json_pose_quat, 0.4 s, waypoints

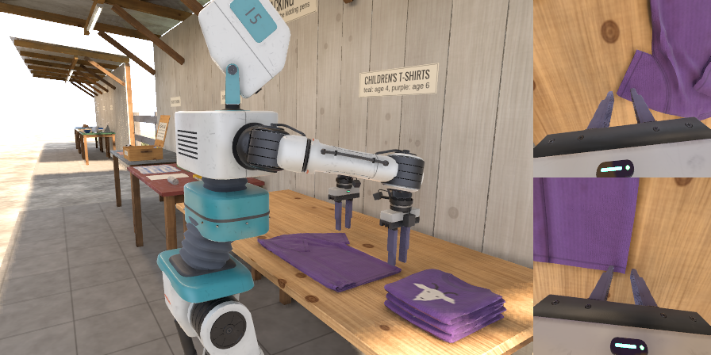R 541 -212 42, 0 0 -100, 100 0 0, 40. L 627 141 42, 0 -1 -100, -100 0 0, 40. Base. Camera -371 -959 506, 49 85 -18, 87 -50 0
{"right": {"position": [0.541, -0.212, 0.042], "rotation": [0.000, 0.706, 0.708, 0.001], "gripper": 0.040}, "left": {"position": [0.627, 0.141, 0.042], "rotation": [0.002, 0.706, -0.708, 0.003], "gripper": 0.040}, "base": [0.000, 0.000, 0.000]}

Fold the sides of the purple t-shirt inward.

{"right": {"position": [0.535, -0.214, 0.016], "rotation": [0.001, 0.706, 0.708, 0.001]}, "left": {"position": [0.628, 0.145, 0.013], "rotation": [-0.002, 0.706, -0.708, 0.000]}}
